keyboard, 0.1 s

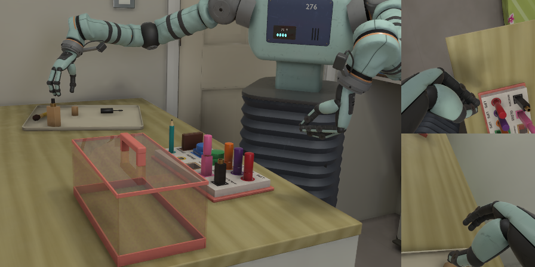R -388 272 1382, 1 100 -1, -48 0 -88, 47, tips 13 9 104, 20 69 105, 6 69 105. L 215 237 915, -79 47 40, -42 -88 21, 0, tips 10 -34 103, 18 -39 104, 3 -42 105. Base. Camera 1195, 1 27 96, 100 -4 0

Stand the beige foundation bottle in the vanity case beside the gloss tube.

R> a13 f2 w11
